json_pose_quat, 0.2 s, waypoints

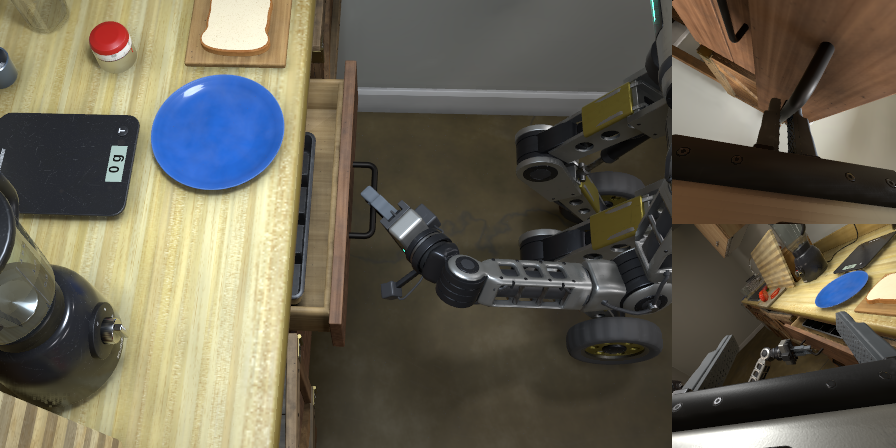R 405 -150 351, 48 88 -7, 79 -46 -41, 110. L 490 183 42, 65 -73 -21, 31 0 95, 10. Camera 453 784 1241, 7 -42 -91, -100 -6 -5
{"right": {"position": [0.405, -0.150, 0.351], "rotation": [0.463, -0.694, -0.233, -0.500], "gripper": 0.110}, "left": {"position": [0.490, 0.183, 0.042], "rotation": [0.610, 0.690, 0.360, 0.150], "gripper": 0.010}}

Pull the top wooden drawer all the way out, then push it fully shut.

{"right": {"position": [0.406, -0.151, 0.351], "rotation": [0.464, -0.693, -0.233, -0.500]}, "left": {"position": [0.529, 0.182, 0.044], "rotation": [0.609, 0.689, 0.363, 0.152], "gripper": 0.000}}
